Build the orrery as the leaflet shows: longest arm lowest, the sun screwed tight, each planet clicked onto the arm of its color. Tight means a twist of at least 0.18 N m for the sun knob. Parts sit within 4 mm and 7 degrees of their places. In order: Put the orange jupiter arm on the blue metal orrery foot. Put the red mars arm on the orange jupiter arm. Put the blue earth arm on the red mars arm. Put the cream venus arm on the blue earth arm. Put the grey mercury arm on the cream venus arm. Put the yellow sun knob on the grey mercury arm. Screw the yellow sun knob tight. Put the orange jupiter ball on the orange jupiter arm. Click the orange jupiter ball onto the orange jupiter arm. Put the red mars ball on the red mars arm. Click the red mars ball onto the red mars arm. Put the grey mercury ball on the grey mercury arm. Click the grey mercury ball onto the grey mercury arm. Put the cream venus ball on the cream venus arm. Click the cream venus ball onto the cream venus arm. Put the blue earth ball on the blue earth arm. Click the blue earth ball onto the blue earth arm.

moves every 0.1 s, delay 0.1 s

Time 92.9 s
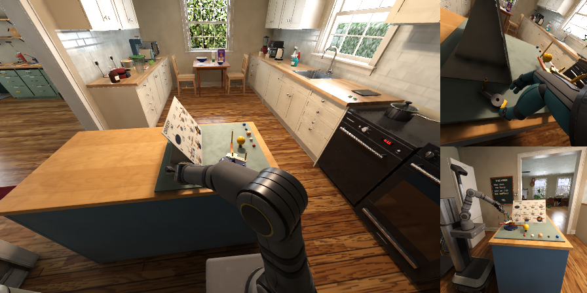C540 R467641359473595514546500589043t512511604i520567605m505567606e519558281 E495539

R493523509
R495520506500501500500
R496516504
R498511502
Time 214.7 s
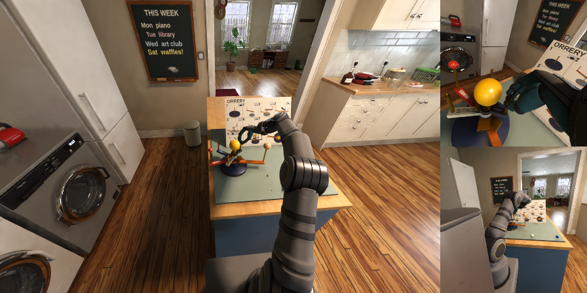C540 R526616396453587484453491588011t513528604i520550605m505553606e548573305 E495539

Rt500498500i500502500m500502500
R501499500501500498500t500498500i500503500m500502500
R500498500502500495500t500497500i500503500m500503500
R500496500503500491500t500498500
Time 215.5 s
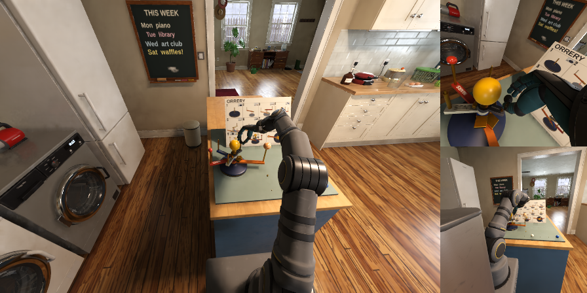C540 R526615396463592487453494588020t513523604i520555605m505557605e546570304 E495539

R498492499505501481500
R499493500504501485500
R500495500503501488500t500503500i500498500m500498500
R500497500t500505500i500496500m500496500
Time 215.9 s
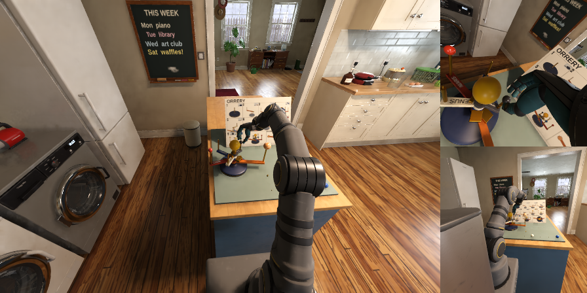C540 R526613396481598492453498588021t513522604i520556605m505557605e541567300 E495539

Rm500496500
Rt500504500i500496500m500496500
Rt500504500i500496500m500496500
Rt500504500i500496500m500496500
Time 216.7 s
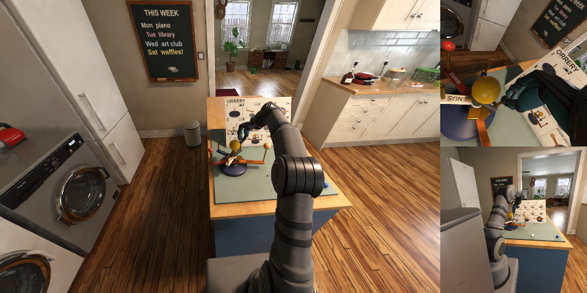C540 R526613396488599494453500588005t513531604i520548605m505548605e540566299 E495539

R501513500t500505499i499497499m500497499
hold
hold
R500506500
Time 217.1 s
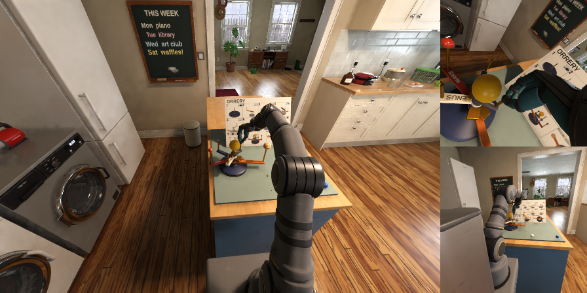C540 R526614397487599495453499589004t513532604i520548605m506550605e540566300 E495539

R500502500t500503499i500498499m500496498
R500499500t500501500i500499500m500499500
R500496500t500499500i500501500m500501500
Rt500498500m500501500
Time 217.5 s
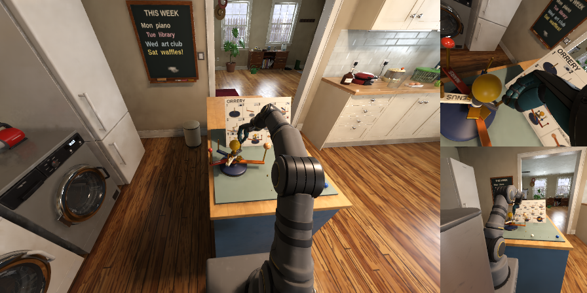C540 R526614396488599494453500588004t513533604i520549605m506551606e540566300 E495539

Rt500497500i500502500m500502500
Rt500497500i500503500m500503500
Rt500492500i500506500m500506499
R500502500i500506500
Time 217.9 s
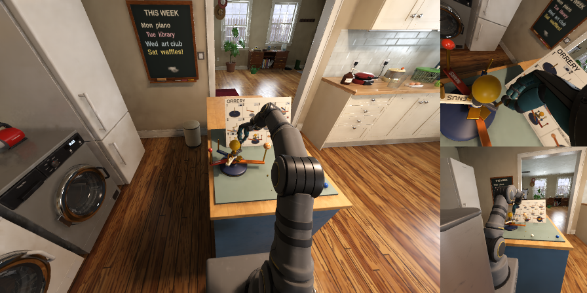C540 R526613396488599494453500588010t513529604i520551605m506553606e540566300 E495539

R499505500m500503500
R499507499t500497500
R499508499t500502500i500498500m500498500
Rt500504501i500496500m500495500
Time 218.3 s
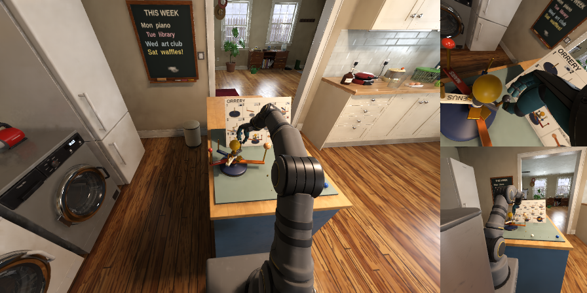C540 R526615396488599493453500588021t513523604i520556605m506557605e540566300 E495539

Ri500496500m500495500
Rt500504500i500496500m500495500
Ri500499500m500499500
R500499500t501505498i500498499m500498498
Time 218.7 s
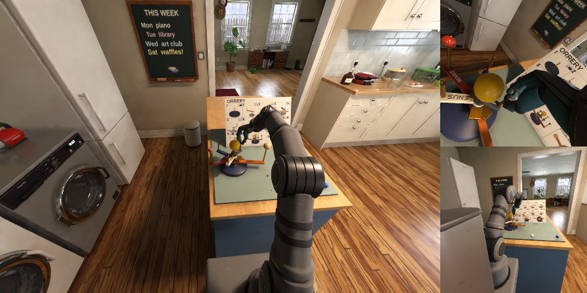C540 R526616396488599494453500588013t513527605i520553605m506553606e540566299 E495539

R500498500t501510497i499496499m499495498
Rt501513496i499494498m499493497
hold
Ri499494498
hold
Rt501507498i499497500m500495499
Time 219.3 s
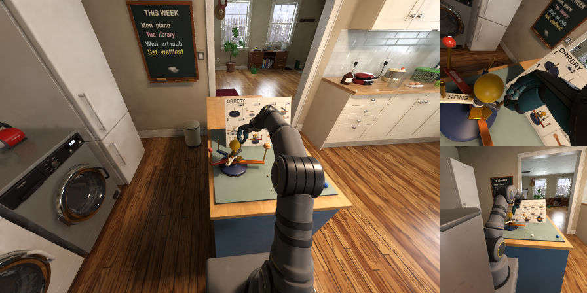C540 R526615396488599494453500588010t513529604i520551605m505552605e540566299 E495539

hold
R501499500i500497499
Rm500496498
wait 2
Rt500504499i499499500m500498499
Rt500499500i499500500m500500501
Ri500501500m500501500
R500499501t500498500i500502500m500502500
R501494501t500498500i500502500m500502500
R503488500t500500499i501500500m500499500
R508482494500501501500t500495500i500505500m500505500
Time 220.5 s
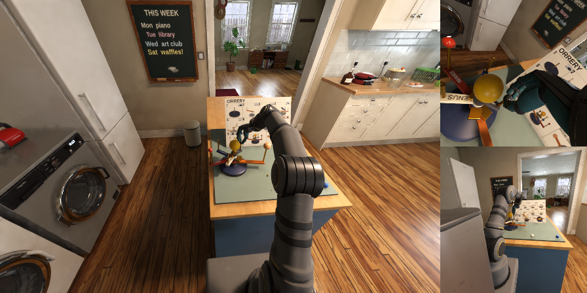C540 R526615396488599493453500588014t513527604i520553605m505554606e540566299 E495539

R514481486500502502500t500489500i500510500m500510499
R524491472500505505500m500509500
R534504458500508507500
R541515448500511508500
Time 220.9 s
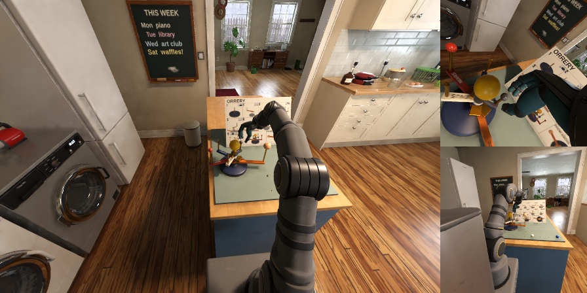C540 R529610393486599494455499589030t512519604i520561605m505561605e541564296 E495539

R544521442500512509500
R545524441500512509500
R547526442499512509500
R550527445499512509500
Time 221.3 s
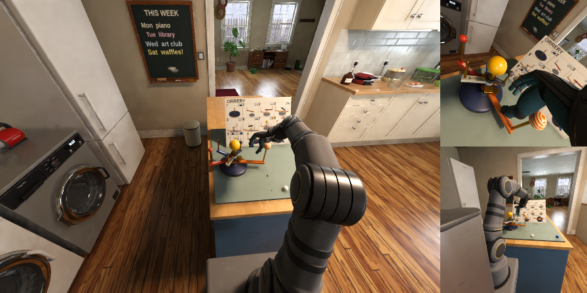C540 R541615378477597497466495594034t512516604i520563605m505563606e542557282 E495539

R553528449499513510500
R557529455500514511500
R561530460500514511500
R564531466500515511500
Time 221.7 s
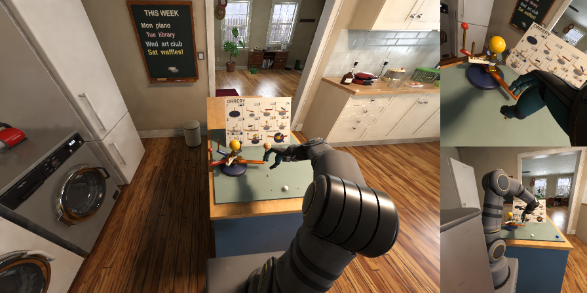C540 R556623362467594500479492597034t512516604i520563605m505563606e543554274 E495539

R565532470499515511500
R560533474499514511500
R551534478499513510500
R534533485500509507500
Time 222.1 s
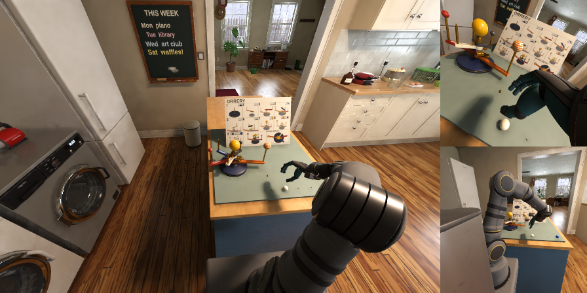C540 R576634352455589507497491600034t512516604i520563605m505563606e552557278 E495539

R518530491
R506521496
hold
hold
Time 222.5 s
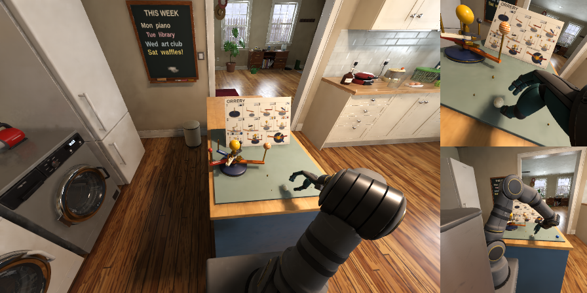C540 R582641349451587510503491600034t512516604i520563605m505563606e555559281 E495539

hold
hold
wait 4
R494506503t500501500m500499499
R489511506t501506500i500498500m500496499
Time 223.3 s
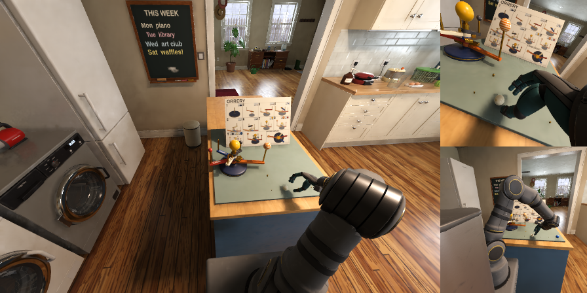C540 R582643348452587510503491600034t512516604i520563605m505563606e556559281 E495539

R485516508t500501500i500500501m500499500
R486518507t501506500i500497500m500497500
R489518505t500499500i500499500m500501500
R492517503
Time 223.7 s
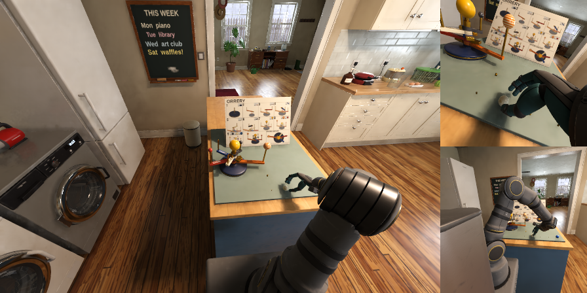C540 R579647350452587510503491600028t513520604i520561605m505560605e556560283 E495539

R495512502
hold
hold
R500501500t500502500i500497500m500498500
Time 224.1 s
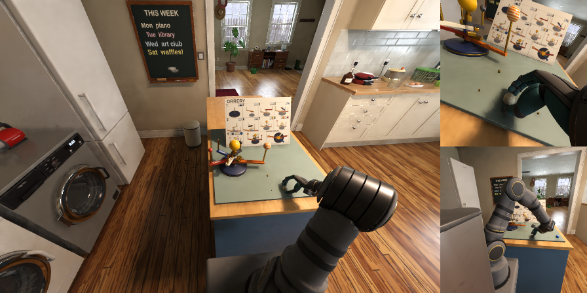C540 R577651351452587510503491600030t513518604i520561605m505561605e557561284 E495539

Rt500507500i500492500m500492500
Rt500501500i500498500m500499500
Rt500505499i500498499m500498499
Rt500502500i500496500m500497500
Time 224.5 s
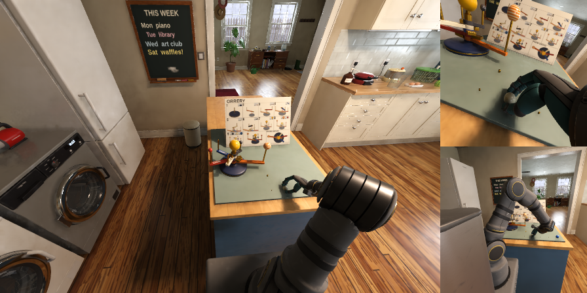C540 R577651351452587510503491600021t513522604i520556605m505557605e557561284 E495539

hold
Rt500502501
Rt500501500i500499500m501500500
Rt501507498i499498499m500499499
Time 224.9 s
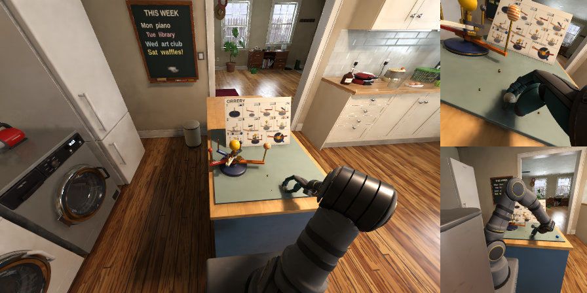C540 R577651351452587510503491600019t513523604i520554606m505555605e557561284 E495539

Rt501512496i499495498m500496498
Rt501512496i499494498m500495498
Rt501512497i499492498m500493498
hold
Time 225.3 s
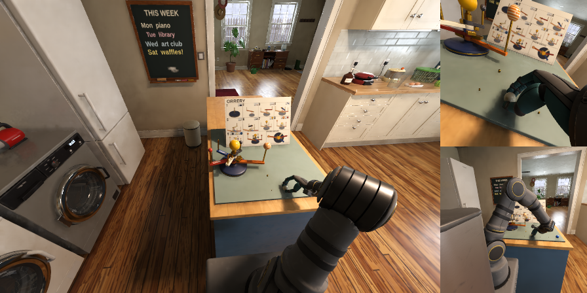C540 R577651351452587510503491600017t513525604i520554605m505555605e557561284 E495539

hold
hold
hold
R500492501
R499483502
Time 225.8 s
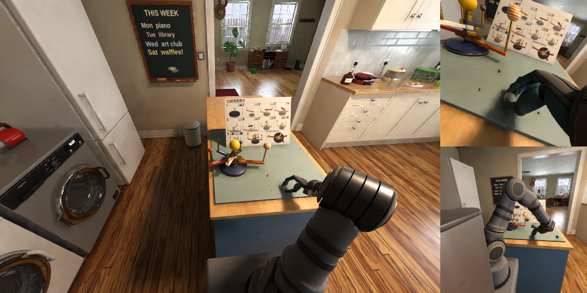C540 R577651351452587510503491600016t513525604i520553605m505554605e557561284 E495539

R497475505500502500500
R493469509500504500500
R485462517500507500500
R478454524500511500500
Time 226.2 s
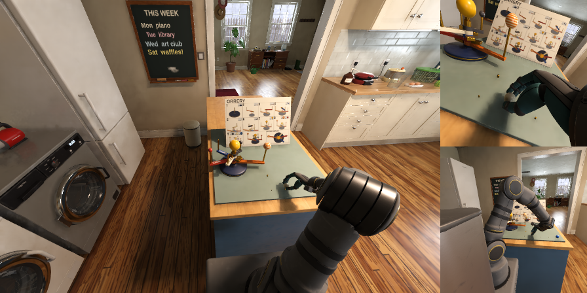C540 R576645352452587510504491599016t513524604i520553605m505554605e554559282 E495539

R471447531500513500500
R468442535500515500500
R466440537500516500500
R465438538501516500500
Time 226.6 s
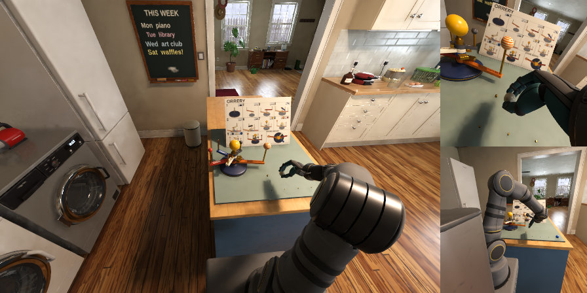C540 R569631360453587515516491598016t513524604i520553605m505554605e546555275 E495539

R465438538501516500500
R465437538501517500500
R463439538501518501500
R459442536501519501500
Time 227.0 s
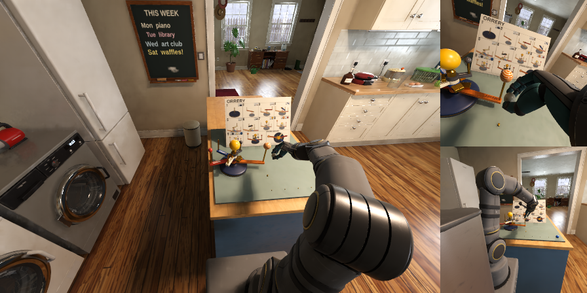C540 R559613371457587522531491595016t513524604i520553605m505554605e540553268 E495539

R452451529501522501500
R445463519501524500500
R439481506501527500500
R436498494501528500500
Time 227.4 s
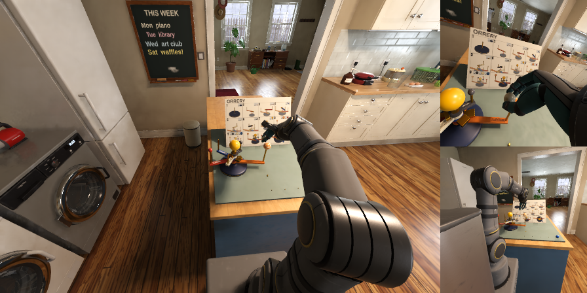C540 R546598380462587530550492586016t513524604i520553605m505554605e537553266 E495539

R436514483501528500500
R437525476502527500500
R440531473502527500500
R444532472502525499500
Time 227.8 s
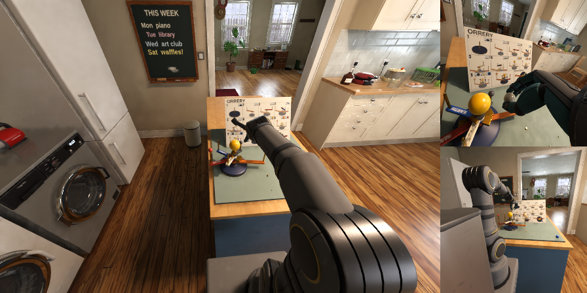C540 R527600377472588539572493569016t513524604i520553605m505554605e533553262 E495539

R453527477502521499500
R464521482502516500500
R478512489501510500500
hold
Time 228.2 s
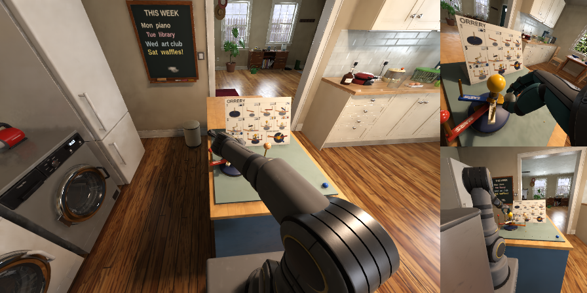C540 R512609370482587546586491551016t513524604i520553605m505554605e532553264 E495539

R496503498
hold
hold
hold
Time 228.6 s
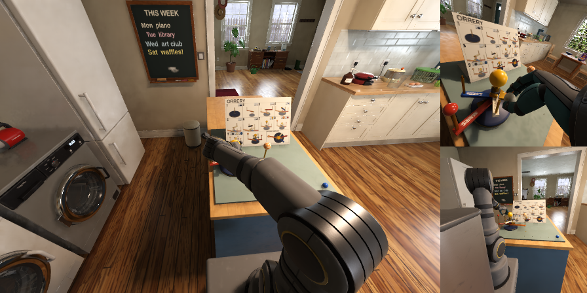C540 R509610368484587547588491547016t513524604i520553605m505554605e531553266 E495539

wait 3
R500502507
R499504513
R499506517
R499508517
R499508513
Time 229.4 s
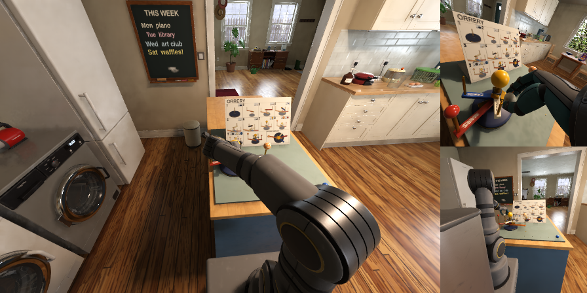C540 R509612371484587546588491547016t513524604i520553605m505554605e532553270 E495539

R500509508
R500508504
R500508501
hold
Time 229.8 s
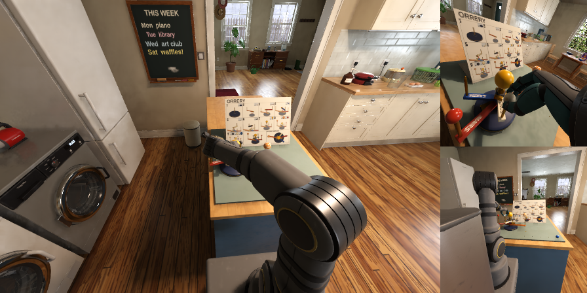C540 R509614374484587547588491547016t513524604i520553605m505554605e532554273 E495539

Rt502513496i499495498
hold
R501501501
hold
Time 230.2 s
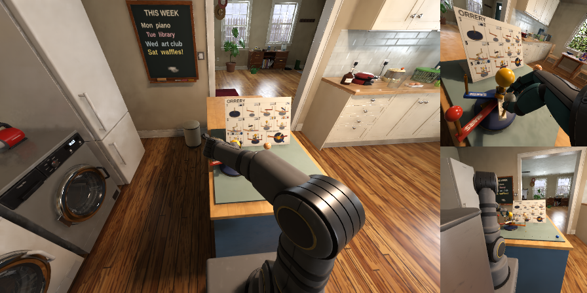C540 R509615374484587547588491547016t513525604i520553605m505554605e532554274 E495539

hold
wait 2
R501501500
R501502500
R501503500
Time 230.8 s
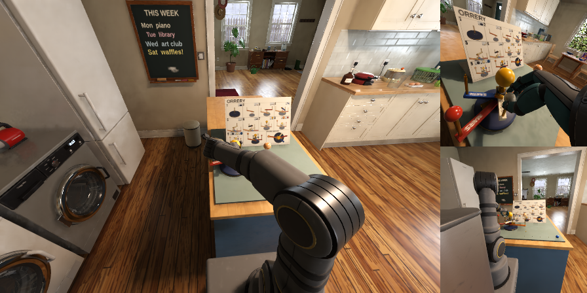C540 R509615374484587547588491547016t514525604i520553605m505554605e533554274 E495539

hold
hold
hold
hold
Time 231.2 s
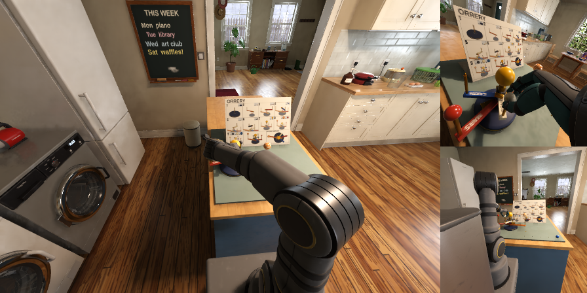C540 R509616374484587547588491547016t514525604i520553605m505554605e533554274 E495539

Rt500506498i500497499m500497499
Rt499500500i500499500m500499500
Rt500499500i500501500m500501500
Rt500499500i500502500m500502500
R500499501498500500500t500498500i500503500m500503500
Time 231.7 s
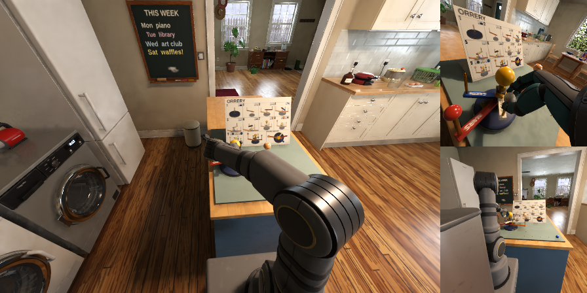C540 R509616374484587547588491547019t513523604i521554605m506555605e533554274 E495539

R500497501495500499500t500498500i500503500m500503500
R500494501491501498500t500498500
R500493501487501497500i500502500
R500491502483501496500
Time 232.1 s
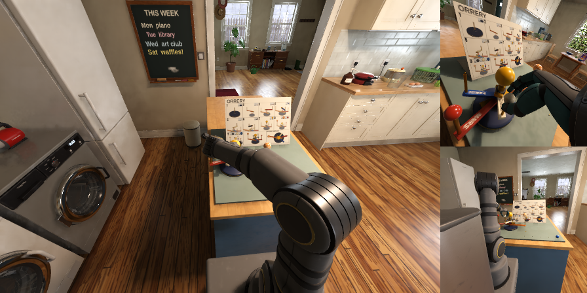C540 R509615374486590541588493547024t513521604i521558605m506558605e533555276 E495539

R499490502480501495500t500499500i499501500
R499490502480501495500
R499491502481501495500t499499500
R500493501485500496500
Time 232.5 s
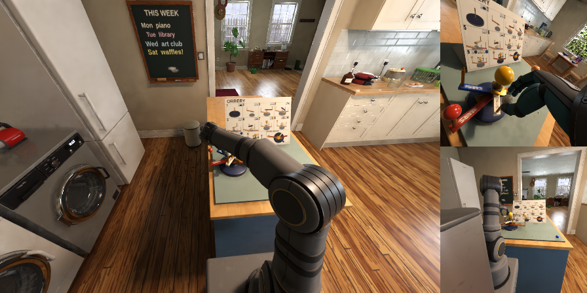C540 R509613374490596525588497547026t513520604i520559605m506559605e533556281 E495539

R500495501488500497500t499502500i500497500m500497500
Rt500508500i500492500m500492500
Rt500503500i500497500m500499500
Rt501506499i500498499m500497499
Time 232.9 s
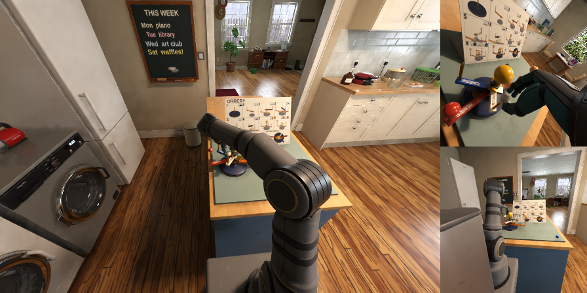C540 R508611374494599513588500547018t513524604i520554605m506554605e533559287 E495539

Rt500502500i500496500m500496500
Rt500503500
Rm500496500
R501502501t500503501i500497500m500497500
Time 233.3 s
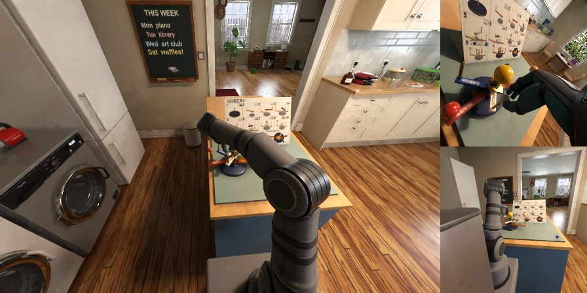C540 R508611374494599512588500547010t513527604i520550605m506550605e533559288 E495539

R501505500t500501500i500499500m500499500e503501503
R501508500t500506499i500496499m500496499
R500511500t501511496i499494498m499494498
R500513500t501512496i499493498
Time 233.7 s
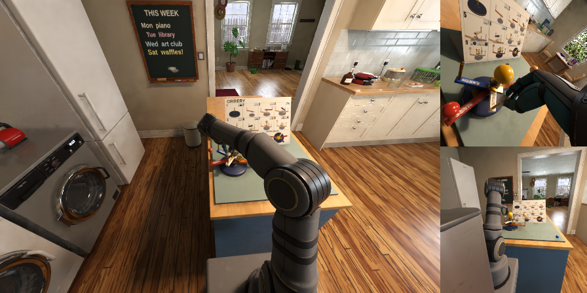C540 R509612374494599513588500547004t513531604i520547605m506547604e533559288 E495539

R499514500t501506498i499497499
Rt500501500i500499500m500499501
hold
R499509501
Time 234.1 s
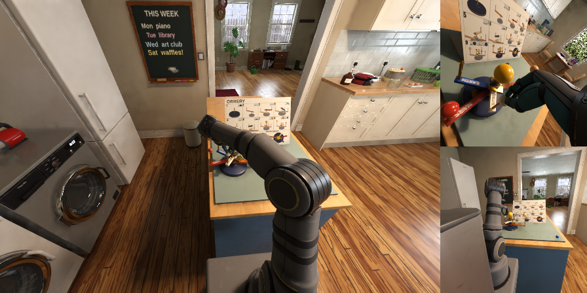C540 R509613374494599514588499547000t513533603i520545605m505546604e533559289 E495539

R499505501
R499501502t499498500i500503500m500502501
R499499501t499491501i501509501m500509502
R499498501t499487502i500512501m500513502
Rt500488501i500511501m501514502
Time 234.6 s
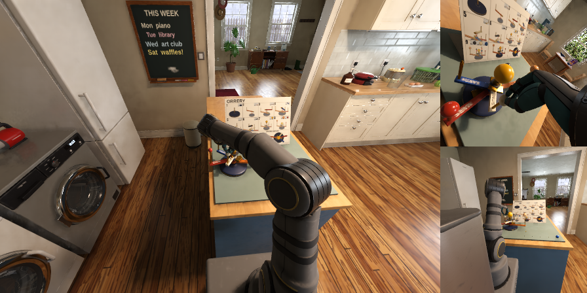C540 R509612374494599512588500547003t513531603i520548605m505547603e533559289 E495539

hold
Rt500497500i500503500m500503500
R501502501
R501506502m500499500
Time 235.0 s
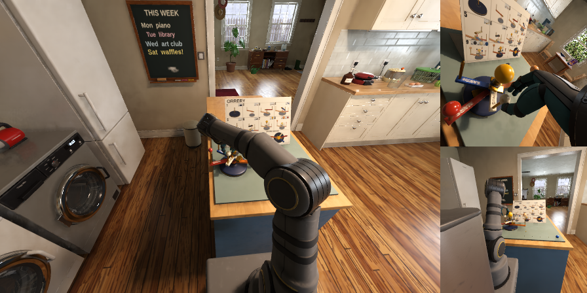C540 R508612374494599512588500547027t513520604i520559606m506560605e533559288 E495539

R501509502
R500510502t500504500i500496500m500497500
R500508501t500506500i500494500m500495500
Ri500494500m500495500
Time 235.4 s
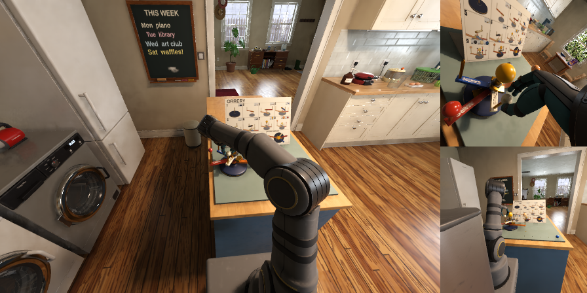C540 R508614374494599512588500547025t513520605i520558606m506559605e533559289 E495539

Rt500505500i500495500m500495500
Rt500502499i500498499m500499499
R500499500t500507498i499496498m500497498
R500498500t501512496i499493497m500495497
Rt501514496m500494498
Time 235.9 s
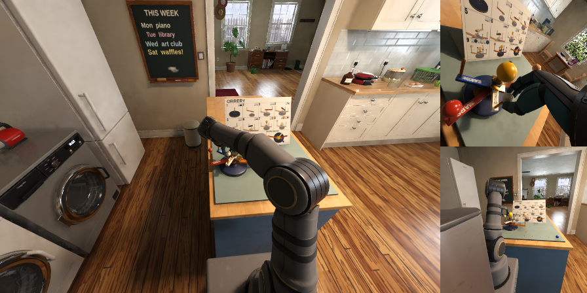C540 R508615374494599512588500547017t513525604i520554605m506555605e533559289 E495539

Rt501513496
Ri499493498
hold
Rt500511497
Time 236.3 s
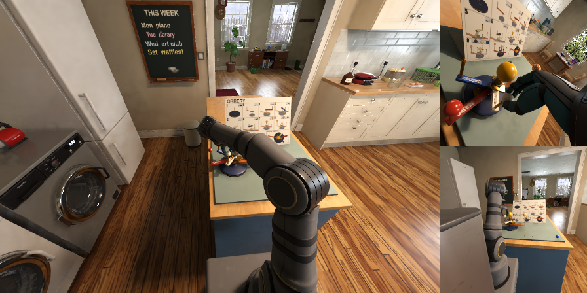C540 R508615374494599512588500547015t513526604i521553605m506554605e533559289 E495539

hold
hold
Rt500506498i499497499m500497499
Rt501500500i500501500m500499500
Rt500499500m500501500
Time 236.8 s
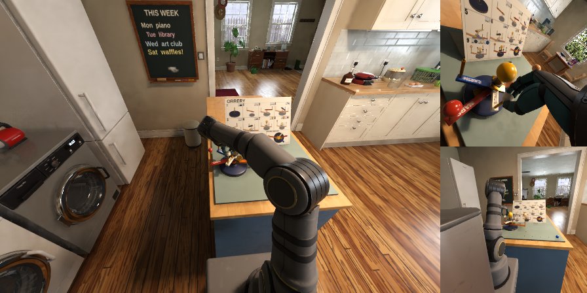C540 R508615374494599512588500547016t513526604i520554605m506554605e533559289 E495539

R501498501t500499500i500502500m500502500
R501494500t500498500i500502500m500503500
R503487499t500501500i500499500m500499500
R510480498501500500500t500495500i500505500m500505500
R521477497502500501500t500492500i500508500m500506500
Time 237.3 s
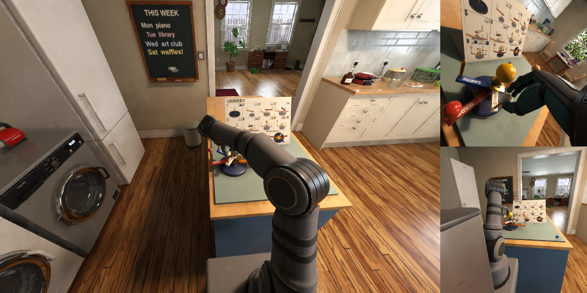C540 R508613374494599512588500547019t513524604i521556605m506557605e533559289 E495539

R539483497503500501500m500507500
R556492497504500501500t500494500
R569501498505500501500
R575505498506500502500
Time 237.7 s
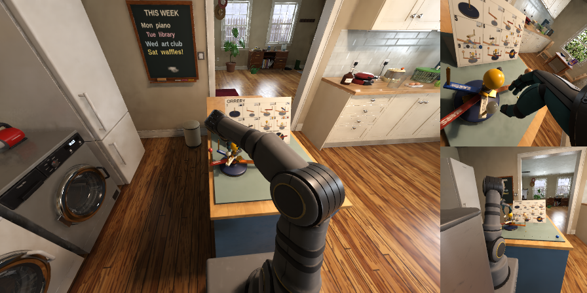C540 R517608373493599515588499547034t513517604i521563605m506563605e535556282 E495539

R577507498506500502500i499500500
R578507497507500502500
R578508497507500501500
R578509496507500501500
